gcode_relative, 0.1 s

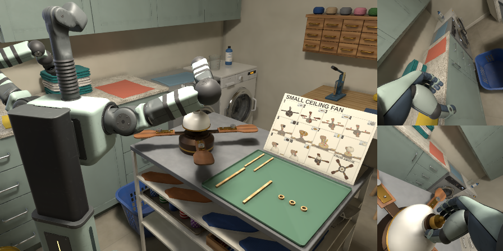R 471 -356 231, 0 1 -100, 92 40 0, 44, tips 13 11 105, 17 68 105, 3 68 105, -11 68 102. L 426 329 283, 0 0 -100, -99 -17 0, 48, tips 13 -9 104, 17 -70 106, 4 -70 105, -10 -71 103. Base. Camera -764 -667 712, 87 25 -42, 27 -96 -1

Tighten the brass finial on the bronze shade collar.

T1 G91 G1 X0.7 Y-0.5 Z0.1 A-0.1 B-0.4 C11.8 S44.3
T2 G91 G1 X0.0 Y0.0 Z0.0 A0.0 B0.0 C0.0 S48.2
